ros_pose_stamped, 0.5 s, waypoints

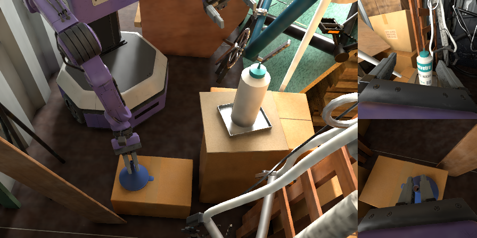R 510 -256 236, 64 -23 -74, -34 -94 0, 18. L 547 127 743, 97 -24 -7, -25 -93 -28, 94. Camera 1017 -520 1289, -43 41 -80, 66 75 3
right_pose: {position: {x: 0.5104, y: -0.2563, z: 0.2358}, orientation: {x: 0.917, y: -0.163, z: 0.358, w: 0.063}}
right_gripper: {position: 0.0178}
left_pose: {position: {x: 0.5467, y: 0.1274, z: 0.7429}, orientation: {x: -0.706, y: 0.192, z: -0.682, w: 0.015}}
left_gripper: {position: 0.0940}

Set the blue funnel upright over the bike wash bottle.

right_pose: {position: {x: 0.5104, y: -0.2562, z: 0.2798}, orientation: {x: 0.917, y: -0.163, z: 0.358, w: 0.063}}
right_gripper: {position: 0.0000}
left_pose: {position: {x: 0.5468, y: 0.1274, z: 0.7431}, orientation: {x: -0.706, y: 0.192, z: -0.682, w: 0.015}}
